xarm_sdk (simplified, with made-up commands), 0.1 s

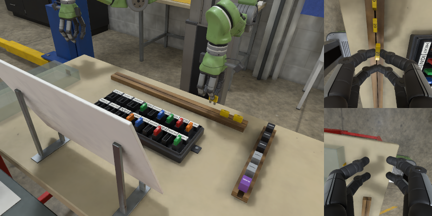R 414 -450 117, 0 0 -100, -99 -17 0, 32, tips 18 -24 146, 18 24 146, -18 24 146, -18 -24 146. L 440 230 87, 0 0 -100, 100 -5 0, 2, tips 18 8 145, 18 -10 145, -18 -5 145, -18 4 145. Base. Camera 1112 459 530, -69 -42 -59, -54 84 4
right.set_servo_cartesian([413.9, -450.4, 116.8, 179.9, 0.2, -80.1])
right.set_gripper_position(218)
right.move_thumb(18.4, -23.9, 146.4)
right.move_index(18.4, 24.5, 146.3)
right.move_middle(-18.4, 24.5, 146.3)
right.move_ring(-18.4, -24.4, 146.3)
left.set_servo_cartesian([439.6, 230.4, 87.5, 179.9, -0.1, 87.2])
left.set_gripper_position(10)
left.move_thumb(17.8, 7.7, 144.6)
left.move_index(18.4, -9.8, 145.0)
left.move_middle(-18.4, -4.9, 144.7)
left.move_ring(-18.4, 3.7, 145.2)
base.move(0.0, 0.0, 0.0)

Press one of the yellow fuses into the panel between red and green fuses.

right.set_servo_cartesian([414.1, -450.5, 116.7, 179.9, 0.2, -80.1])
right.set_gripper_position(220)
right.move_thumb(18.4, -24.1, 146.4)
right.move_index(18.4, 24.8, 146.4)
right.move_middle(-18.4, 24.8, 146.4)
right.move_ring(-18.4, -24.7, 146.4)
left.set_servo_cartesian([466.3, 227.1, 105.3, 180.0, 0.0, 75.9])
left.set_gripper_position(0)
left.move_thumb(18.1, -28.7, 116.4)
left.move_index(18.4, 39.8, 99.4)
left.move_middle(-18.4, 42.1, 97.5)
left.move_ring(-18.4, -44.8, 95.7)
base.move(-0.1, 0.0, 0.0)
